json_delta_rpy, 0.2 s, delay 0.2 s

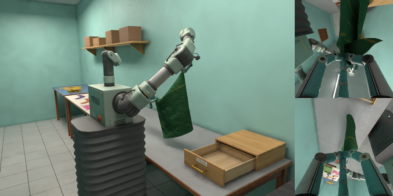R 507 -105 576, 14 29 -95, -97 25 -7, 0, tips 0 -9 143, 6 1 141, -9 2 142. L 456 146 355, -12 -99 -1, 90 -11 -42, 0, tips 0 9 143, 6 -5 142, -4 -4 142. Base. Camera -449 -1204 691, 51 84 -20, 85 -52 -3

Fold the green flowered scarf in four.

{"right": {"position": {"x": 2.1, "y": 0.1, "z": -9.8}, "rotation": {"roll": 1.2, "pitch": 1.9, "yaw": -4.6}, "grip": 0.19}, "left": {"position": {"x": 7.4, "y": 15.0, "z": 6.3}, "rotation": {"roll": 3.4, "pitch": -5.9, "yaw": 0.5}, "grip": 0.19}}
